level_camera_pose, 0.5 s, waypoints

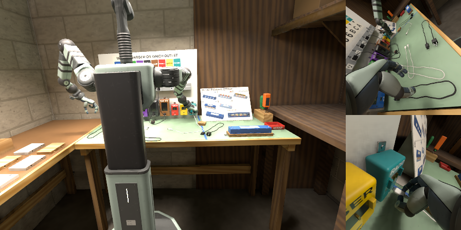R 162 391 1484, 0 89 46, 100 1 -2, 1, tips 14 28 90, 16 47 91, 6 38 53, -9 36 47. L -600 272 1222, 0 100 0, -93 0 -37, 38, tips 13 -14 104, 20 -65 105, 6 -65 105, -8 -34 55. Base. Camera 447, -1 25 97, 100 5 0
R540598621500589546600501498001t500500500i500500500m500500500r500500500 L350568555500600500407500463038t500500500i500500500m500500500r500500500 B500500500

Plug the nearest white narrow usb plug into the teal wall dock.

R541598623500589545600501498000t504523485i505479484r500500501 L350568555500600500407500463039
